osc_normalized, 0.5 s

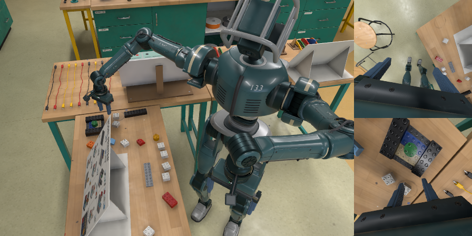R 240 -665 66, 0 -1 -100, 5 -100 1, 46. L 530 160 371, 0 0 -100, 0 -100 0, 110. Base. Camera 935 243 1044, -61 -39 -69, -55 84 1

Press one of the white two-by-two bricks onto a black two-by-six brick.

[-0.144, 0.139, -0.046, 0.002, 0.002, 0.586, 0.17, 0.000, 0.000, 0.000, 0.000, 0.000, 0.000, -1.00, 0.000, 0.000, 0.000]
